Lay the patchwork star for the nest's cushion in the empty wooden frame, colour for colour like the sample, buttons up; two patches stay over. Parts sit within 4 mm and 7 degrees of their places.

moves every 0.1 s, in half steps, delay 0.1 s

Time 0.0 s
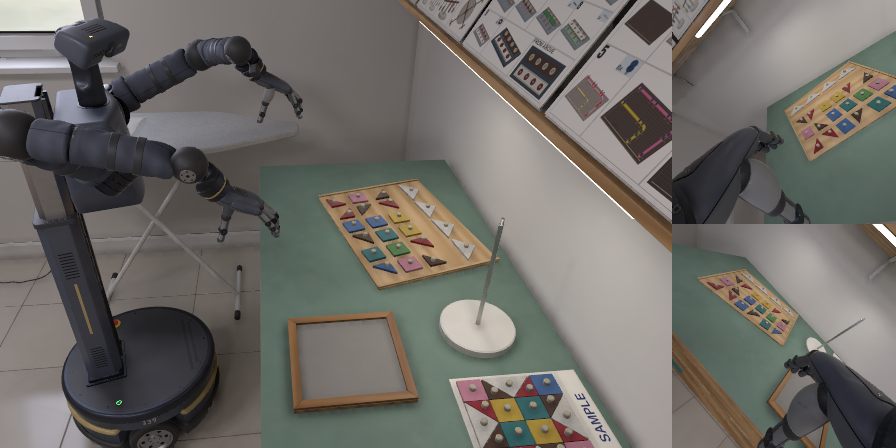C534 R453672491500600500593500537096t515488623i521606624m504606625r487607622l472604602e355606470 L461651609500600500407500463096t515512623i521394624m504394625r487393622l472396602e395624664

hold
Rm500498500
Ri498500500m500481499r500489501l500498501
Ri496500500m500456485r500458494l502476507
Ri495500500m502445462r502437467l506446496
Rm502460457r503451448l507440468
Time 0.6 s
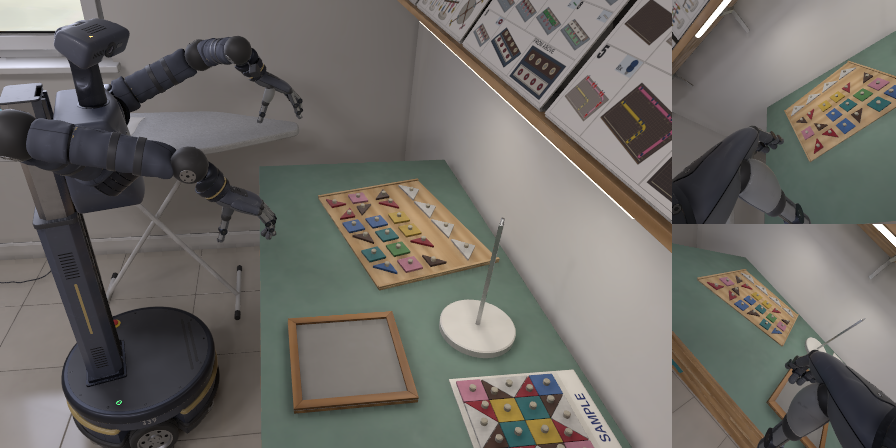C534 R453672491500600500593500537085t515488623i518605624m504571617r487576620l473588608e355606470 L461651609500600500407500463096t515512623i521394624m504394625r487393622l472396602e395624664

Ri498500500m502484470l505463455
Rm501496488l501490465
Rm500499494l500500486
Rt500501500i500499500m500500495r500500495l500501495
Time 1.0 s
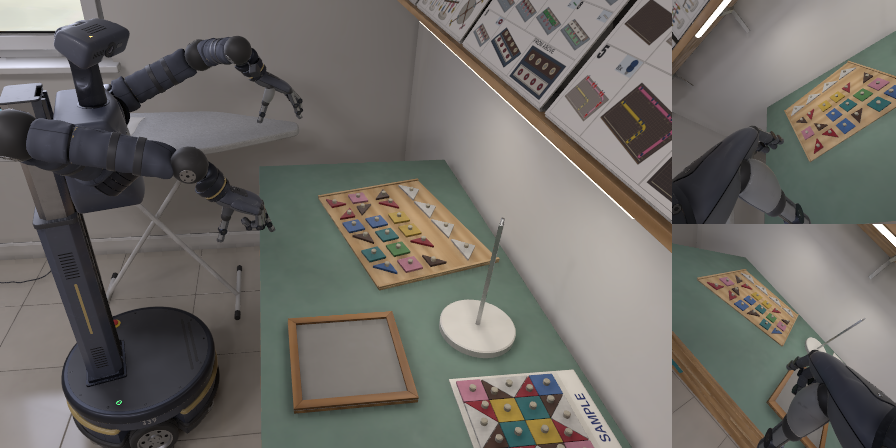C534 R453672492500600500593500537072t515488623i515605624m506544579r490540571l478538564e355606470 L461651609500600500407500463096t515512623i521394624m504394625r487393622l472396602e395624664

R500496500t500509501i500491501l501501497 L500490500
R500492500500500497500t500514501i500488501 L500476500
R498492501502500496500t500514499i500485495l500500499 L500458500
R497496500t500512493i500486489 L497442500
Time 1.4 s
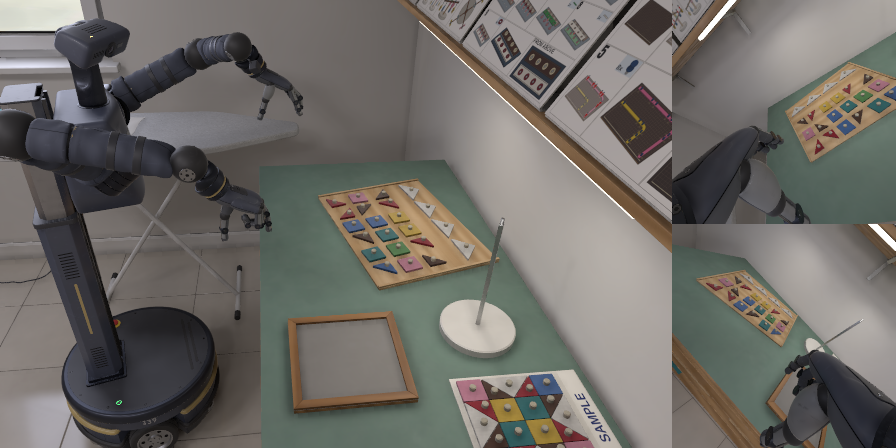C534 R453671492501600500593499537055t515499624i515594625m506544574r490540566l479539560e354606470 L462647609500600500407500463096t515512623i521394624m504394625r487393622l472396602e394623664

R499498498502500496500t500513485i500486483 L498440501
Rt501510485i501489488 L500448500
R500500500500500497500t501511489i501490494 L500464500
Rt501511495i501491499 L500476500
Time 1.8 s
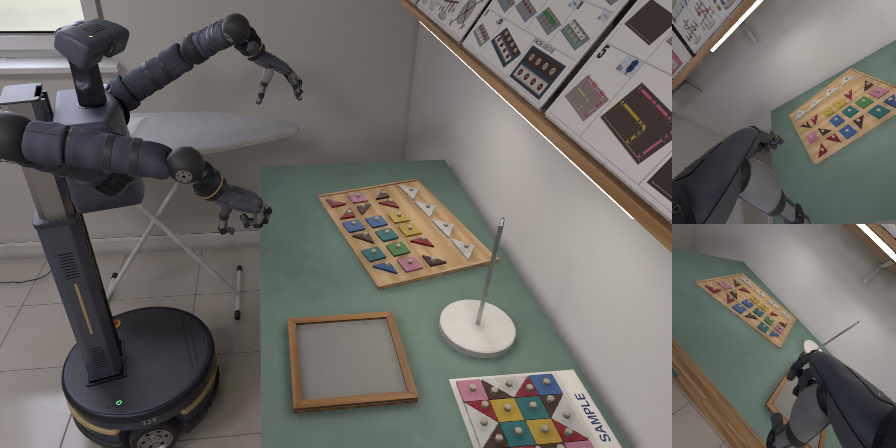C534 R453671491504600501593496537030t516515609i516575608m506544574r490540566l479539560e353607469 L461636608500600500407500463096t515512623i521394624m504394625r487393622l472396602e393618660

Rt501510498i501495500 L498486501
Rt500502500i500496500
Rt500499500
Rt500499500i500498500
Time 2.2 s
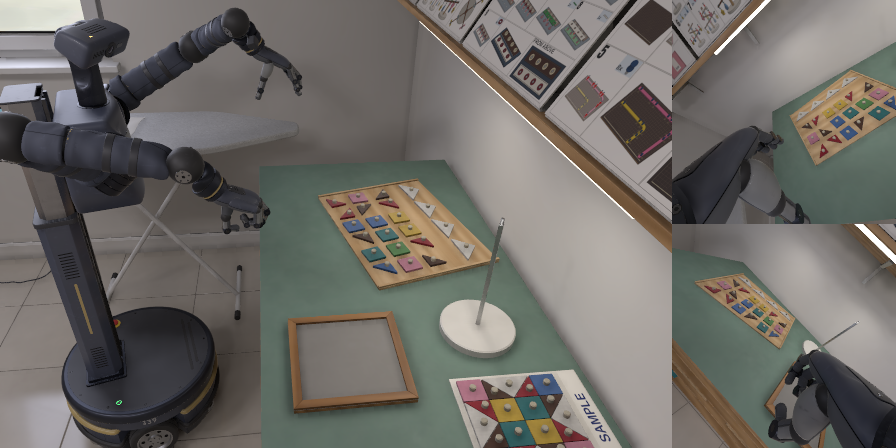C534 R453671491504600501593496537017t517524606i517568608m506544574r490540566l479539560e353607469 L461633608500600500407500463096t515512623i521394624m504394625r487393622l472396602e392616659

Rt500503500
Rt500502500
Rt500503499i501496499m500500499r500500499l500500499e499514490
Rt500501499i500498499m500500501l501500500e496534477
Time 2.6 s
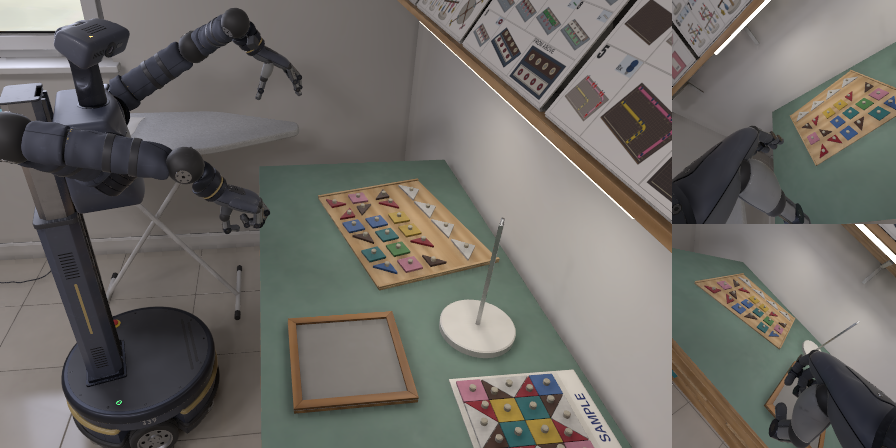C534 R453671491504600501593496537015t517525606i517567608m506544574r490540566l479539560e353607469 L461633609500600500407500463096t515512623i521394624m504394625r487393622l472396602e392616659

Rt501504499i501496498m500500499r500501498l501500499e496546469
Rt500501501i499502501m500500501r500500501l500500501e498552467
Rt500500501r500500501e502554469
L501500502
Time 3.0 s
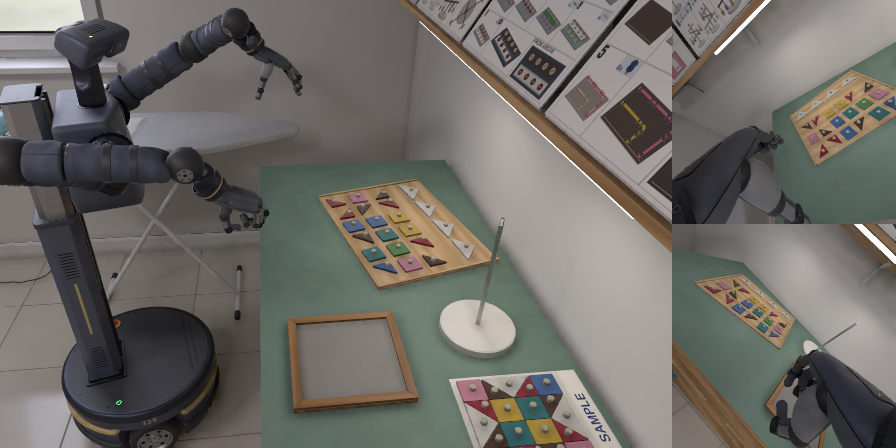C534 R453671491504600501593496537011t517528606i518565607m506544574r490540566l479539559e352616463 L461633608500600500407500463096t515512623i521394624m504394625r487393622l472396602e392616659

Ri500501500e501514492
hold
hold
hold
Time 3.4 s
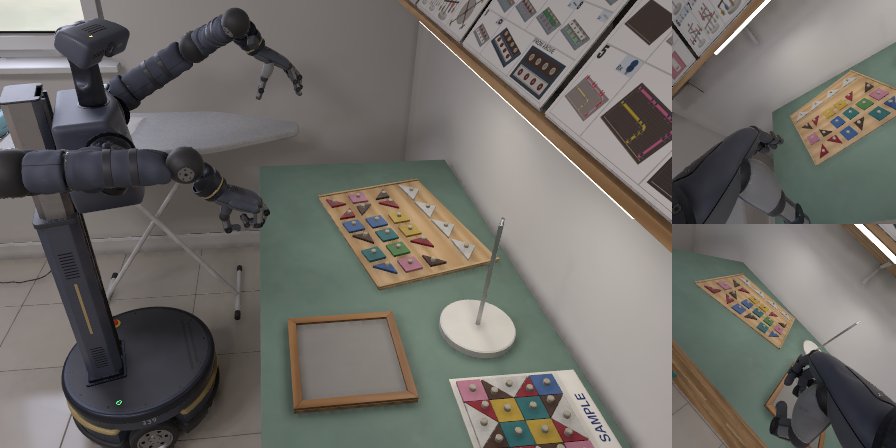C534 R453671491504600501593496537013t517527607i517567608m506544574r490540566l478539560e352620461 L461633609500600500407500463096t515512623i521394624m504394625r487393622l472396602e392616659

hold
R501500507504498499500
R506500519507494496500e505508496
R510500533512488492500e510510494
R515498548519484489500e512516489
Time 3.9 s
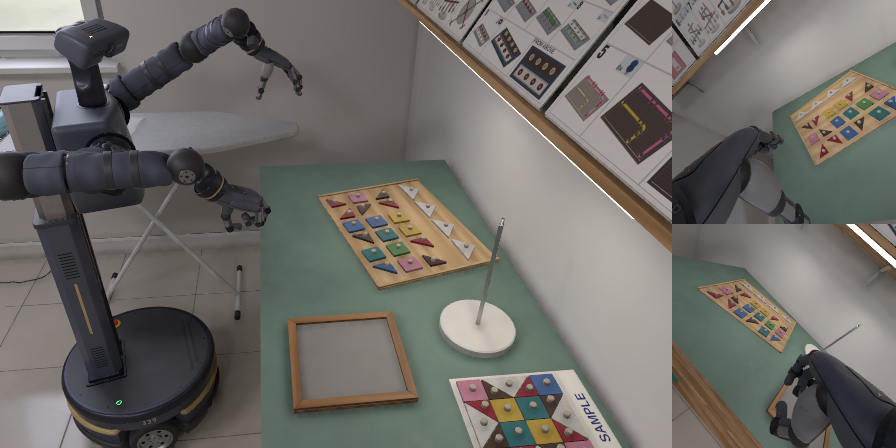C534 R454671494506600505591493540013t517527607i517567608m506544574r490540566l478539560e353621460 L461633609500600500407500463096t515512623i521394624m504394625r487393622l472396602e392616659

R520496559527482485500e517526486
R524492570530480479500e521532484
R527484577534482475500e525536483
R531476579540484473500e531538484
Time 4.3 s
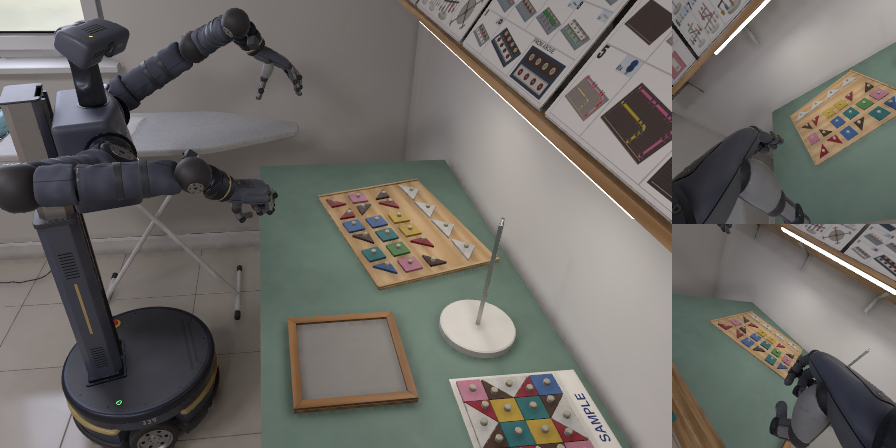C534 R459669508516595526583473549013t517527607i517567608m506544574r490540566l478539560e356626457 L461633609500600500407500463096t515512623i521394624m504394625r487393622l472396602e392616659

R534470579542488472500e537542484
R537466573542494472500e539546484
R541466568540500473500e543548486
R544470560540508476500e549550489
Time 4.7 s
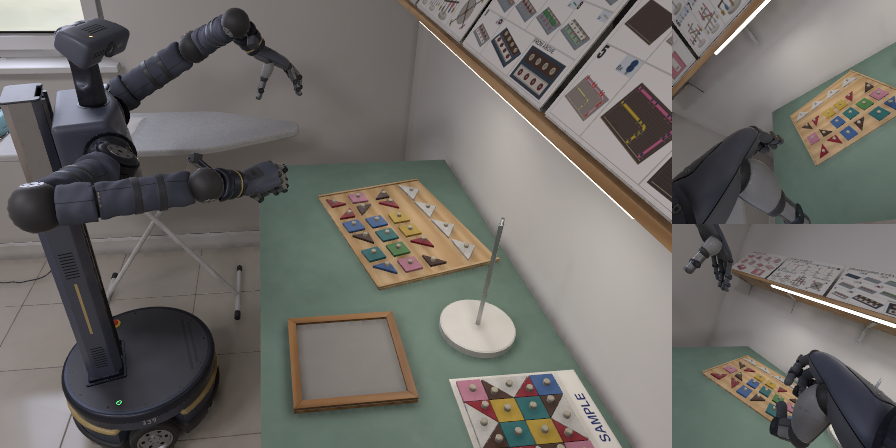C534 R467662526531578554571443541013t517527607i517567608m506544574r490540566l478539560e364634454 L461633609500600500407500463096t515512623i521394624m504394625r487393622l472396602e392616659

R549476550535516483500e550552491
R556488536529522488500e556550497
R559502525520530496500
R563522517510536505500e562546504
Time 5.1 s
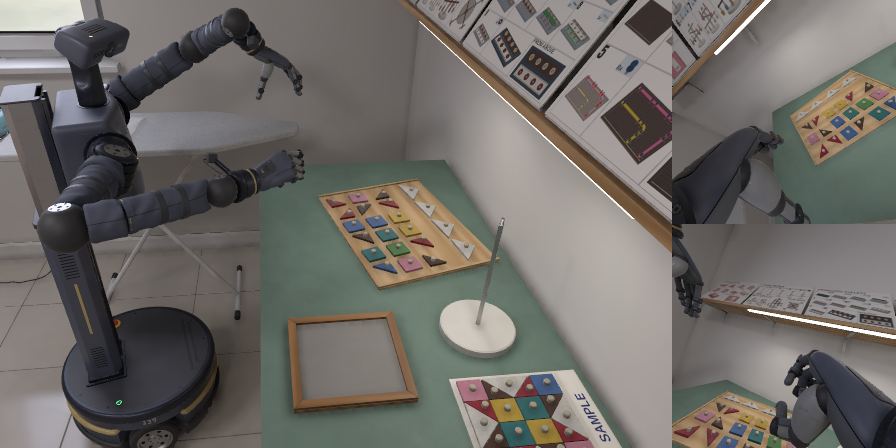C534 R478657536547559566567428517013t517527607i517567608m506544574r490540566l478539560e375645453 L461633609500600500407500463096t515512623i521394624m504394625r487393622l472396602e392616659

R556538515498534513500e562544507
R543554516487530522500e564536513
R524568519477522528500e561526516
R505574524468514533500e558518518
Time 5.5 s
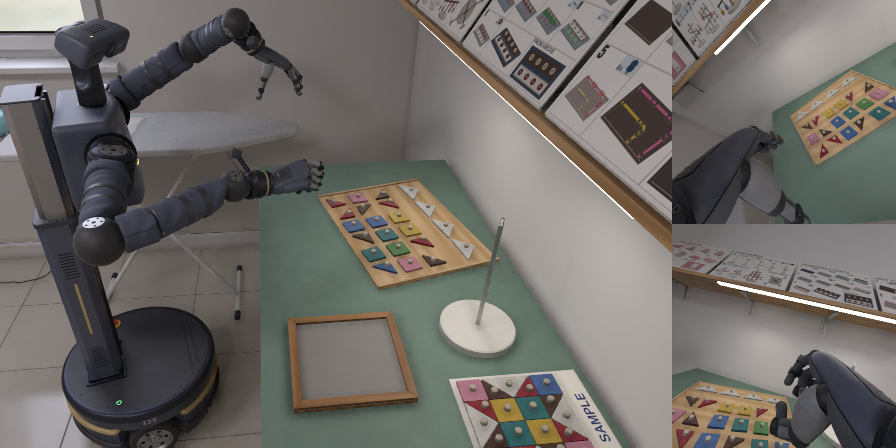C534 R490667539553568551578437503013t517527607i517567608m506544574r490540566l478539560e388653454 L461633609500600500407500463096t515512623i521394624m504394625r487393622l472396602e392616659

R490576528463506537500
R475574529462498538500
R464568526462490536500
R457556521462486533500e540498521 Le502500499
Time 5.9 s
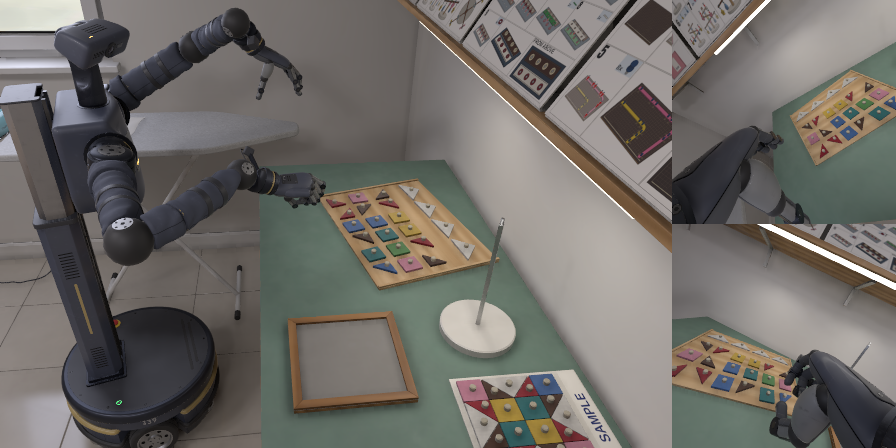C534 R486684544532590529592463515013t517527607i517567608m506544574r490540566l478539560e400656459 L461633609500600500407500463096t515512623i521394624m504394625r487393622l472396602e392616659

R456544517465484530500e536494519
R458532513471484525500e529494518
R463528509476486521500e522496516
R471518507482488516500e516494512
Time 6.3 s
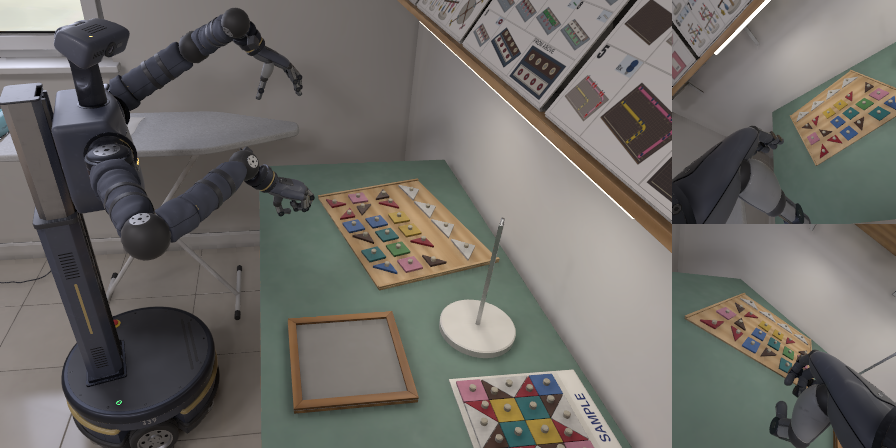C534 R476694546511599509594487532013t517527607i517567608m506544574r490540566l478539560e408656463 L461633609500600500407500463096t515512623i521394624m504394625r487393622l472396602e393616659

R481510503488492511500e509494508
hold
hold
R500500500
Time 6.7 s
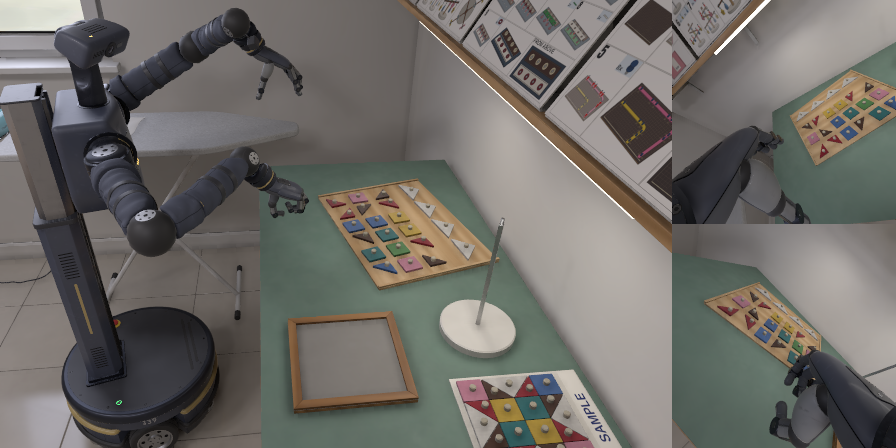C534 R472696546504600502593495537013t517527607i517567608m506544574r490540566l478539560e410655464 L461633609500600500407500463096t515512623i521394624m504394625r487393622l472396602e393616659

B504500495
B515500484
B529499467
R507504499 L510504499 B542498452
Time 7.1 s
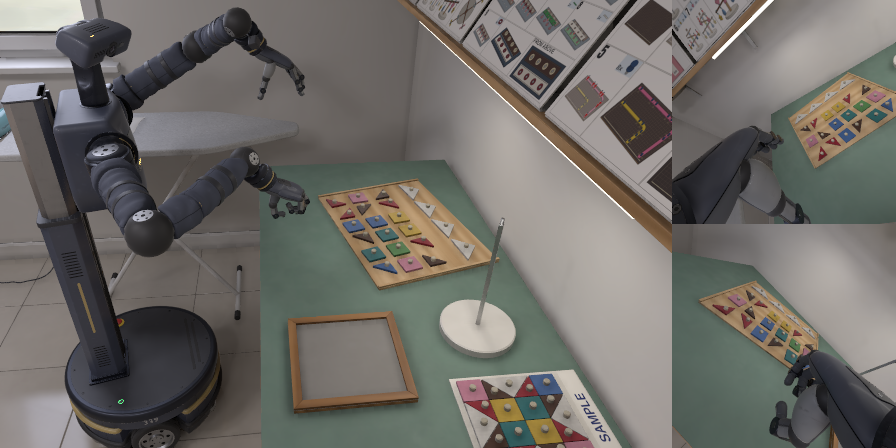C534 R474695543505600501594495534013t517527607i517567608m506544574r490540566l478539560e410655464 L465632606501600500406501466096t515512623i521394624m504394625r487393622l472396602e396616658

B552497442
R505504496 L506504495 B558497436
B560496433
B559496434
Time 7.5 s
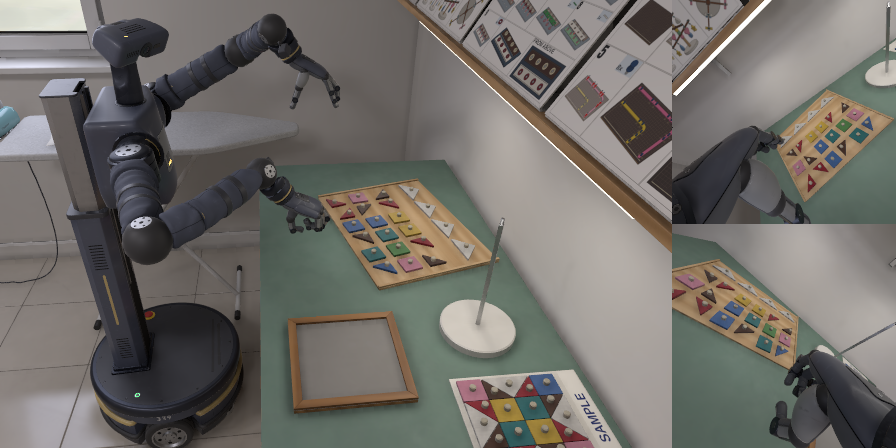C534 R488696524505600501598495517013t517527607i517567608m506544574r490540566l478539560e410655458 L490633587500600500401500483096t515512623i521394624m504394625r487393622l472396602e428616652

B553497441
B544498453
B532499465
L493494504 B518499480
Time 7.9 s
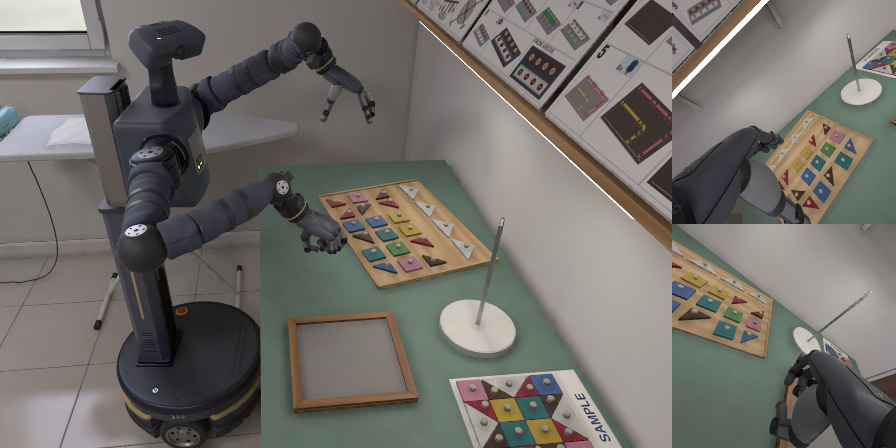C534 R497697505504600500600496500013t517527607i517567608m506544574r490540566l478539560e409655452 L510634566500600500400500499096t515512623i521394624m504394625r487393622l472396602e461616639

R494494505 L491494505
hold
L494498505
R501500502
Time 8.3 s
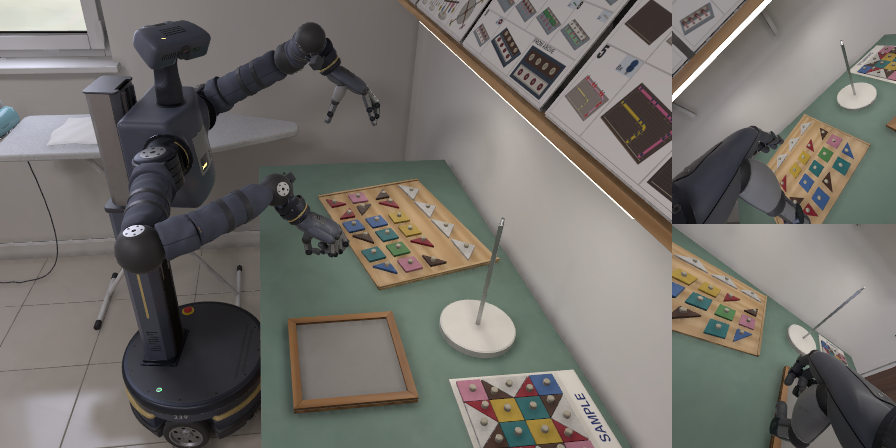C534 R497696503505600500600495498013t517527607i517567608m506544574r490540566l478539560e409655451 L511633564500600500400500502096t515512623i521394624m504394625r487393622l472396602e468616636

hold
hold
L498498501
hold
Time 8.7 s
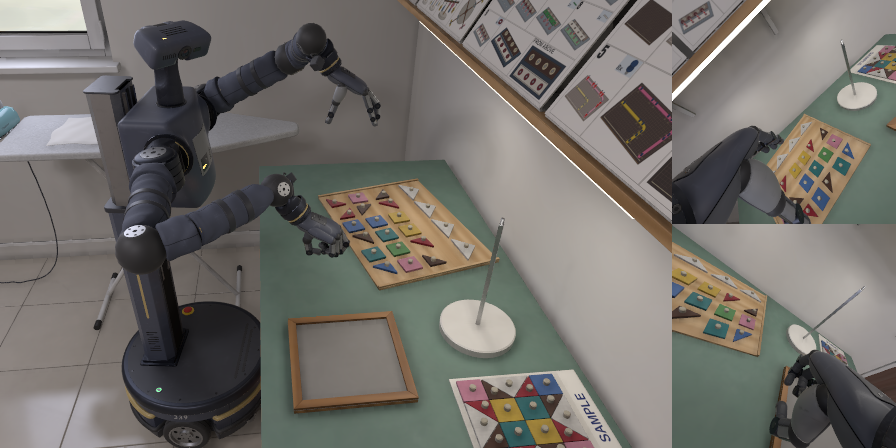C534 R498696503505600500600495498013t517527607i517567608m506544574r490540566l478539560e409655451 L512633564500600500400500502096t515512623i521394624m504394625r487393622l472396602e468616637

hold
hold
B500500503
B500500513
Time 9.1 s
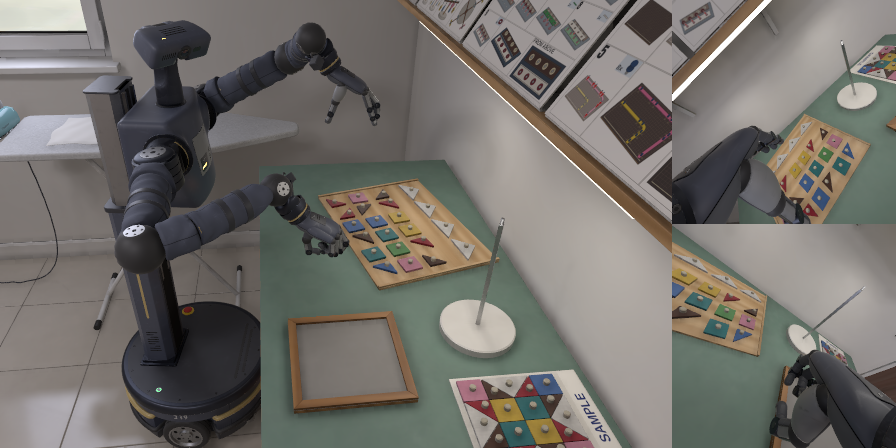C534 R498696503505600500600495498013t517527607i517567608m506544574r490540566l478539560e409655451 L512633564500600500400500502096t515512623i521394624m504394625r487393622l472396602e468616637

B500500528
R501500504 L501500504 B500500543
R502500506 L502500509 B500500555
B500500564
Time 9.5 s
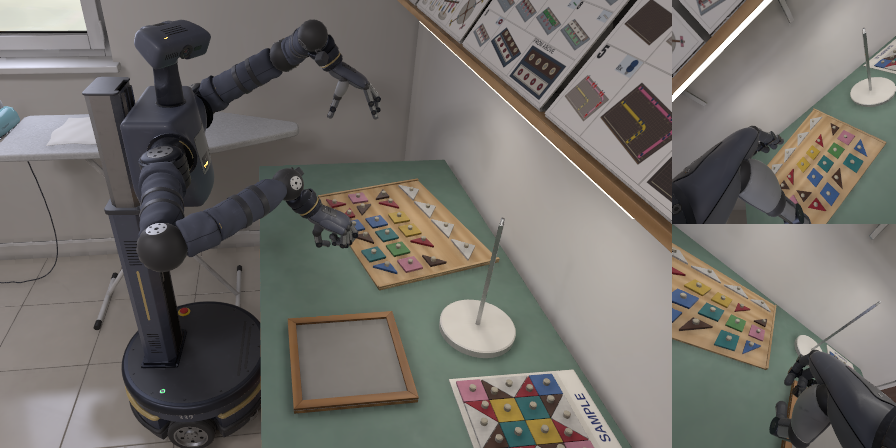C534 R505696514505600500600495507013t517527607i517567608m506544574r490540566l478539560e419655453 L513633576500600500400500492096t515512623i521394624m504394625r487393622l472396602e464616643

R500498503 B500500571
R500498503 B500500574
B500500574
B501500571
